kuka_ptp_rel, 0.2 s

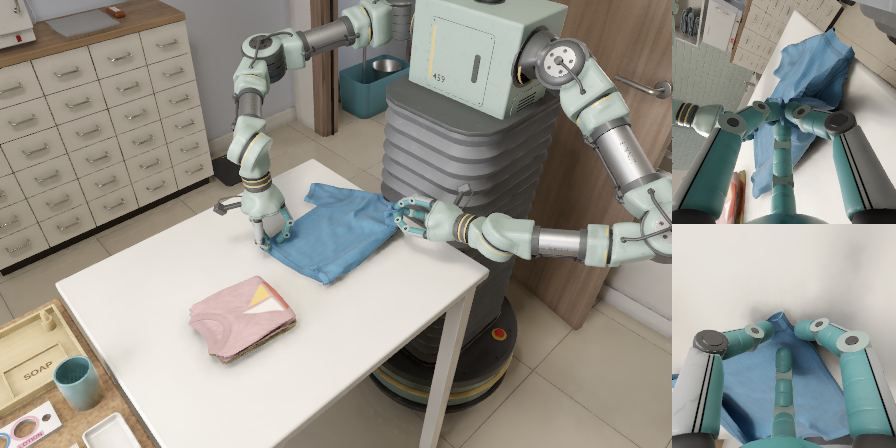R joints 83 23 -100 75 -113 85 -8, 565 -109 857, -4 10 -99, -82 -57 -3, 24, tips 0 -19 146, 17 10 147, -17 10 146. L joints 34 61 -72 125 136 -24 -20, 325 67 917, 9 -96 -25, -86 5 -51, 3, tips 0 9 147, 7 -5 148, -8 -6 147. Torso joints 390. Base. Camera 1034 640 1642, -51 -57 -65, -74 67 0

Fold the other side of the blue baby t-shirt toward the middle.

R: GRIP(24.0)
L: PTP_REL {A1 -4.65, A2 -0.39, A3 4.64, A4 -2.44, A5 5.40, A6 -3.82, A7 -4.94}
L: GRIP(31.8)
